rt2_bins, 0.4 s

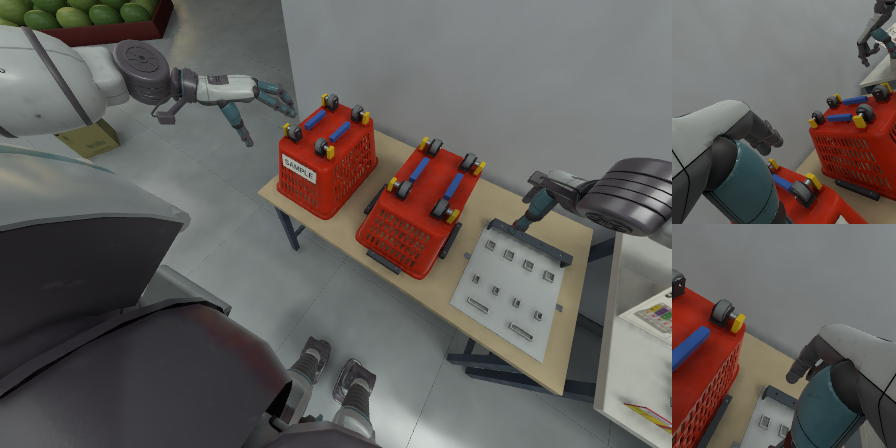R 582 -239 342, 3 2 -100, 98 -18 3, 60, tips 21 3 153, 21 112 155, 9 54 93. L 481 430 417, 31 -29 -90, -68 60 -43, 119, tips 21 14 152, 30 -130 154, 6 -130 154. Base. Camera 107 31 809, 43 23 -87, 47 -88 0

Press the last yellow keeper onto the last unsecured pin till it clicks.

0 129 123 129 128 128 128 127 128 128 128 128 128 128 128 128 128 128 128 128 128 128 128 0 128 128 128 128 128 128 128 128 128 128 128 128
